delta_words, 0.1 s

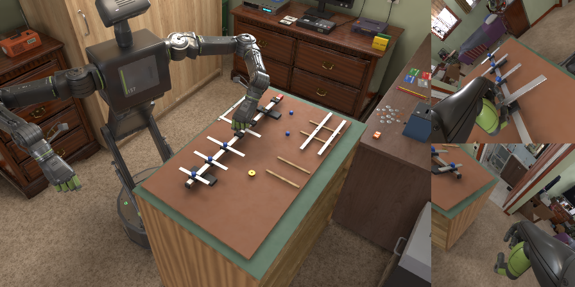R -515 913 735, 0 100 0, 78 0 -62, 15, tips 18 26 107, 17 68 107, 6 43 74, -10 40 66, -21 39 60. L 79 974 1085, 0 100 0, 63 0 78, 3, tips 18 -34 106, 18 -57 108, 6 -45 63, -11 -43 56, -22 -42 51. Base. Camera 1926, -2 70 72, 100 3 0

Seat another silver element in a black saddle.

R right 0 tipaway 0 open 1t500500501i500500500m500500500r500500499l501500500 L down 13 near 1 close 3t500494497i501507496m500500501r500501500l501501501 B500500500
